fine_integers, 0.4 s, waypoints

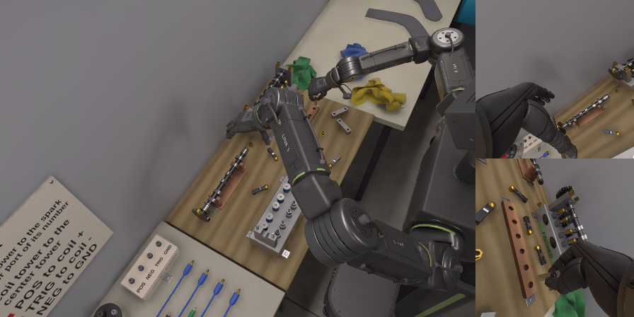R 522 -356 94, 11 -23 -97, 90 44 0, 1, tips 12 28 104, 14 47 106, 5 37 55, -8 34 50, -17 33 45. L 565 85 374, 0 0 -100, -100 0 0, 81, tips 13 10 103, 18 -89 104, 3 -90 105, -11 -90 102, -24 -88 86. Base. Camera 275 560 1108, 33 -45 -83, -88 -46 -10
52201,-35605,9441,15483,24684,-2046,122,1189,2844,10430,1432,4747,10587,549,3704,5526,-781,3391,4992,-1743,3325,4503,56505,8496,37384,-22210,22219,47,8060,1263,1034,10330,1774,-8904,10425,333,-8953,10525,-1054,-9012,10209,-2365,-8788,8574,0,0,0

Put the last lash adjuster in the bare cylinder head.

50507,-29305,18276,15477,24697,-2057,17,1489,4244,9930,1538,3349,10052,549,3704,5326,-881,3491,4793,-1743,3425,4303,56497,8513,37386,-22217,22225,25,8060,1263,1034,10330,1774,-8904,10425,333,-8953,10525,-1054,-9012,10209,-2365,-8788,8574,5,0,0
